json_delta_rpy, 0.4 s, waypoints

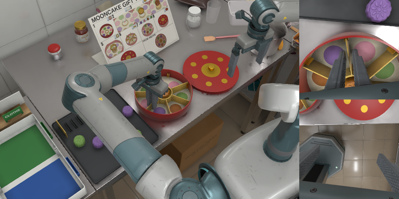R 440 -283 248, 0 0 -100, 0 -100 0, 128. L 593 39 34, 0 0 -100, 92 38 0, 14. Camera -117 444 1159, 53 -29 -80, -49 -87 0

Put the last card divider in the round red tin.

{"right": {"position": {"x": 0.0, "y": 0.2, "z": 0.0}}, "left": {"position": {"x": 1.9, "y": 8.5, "z": 59.7}, "rotation": {"roll": 0.0, "pitch": 0.0, "yaw": 2.6}}}
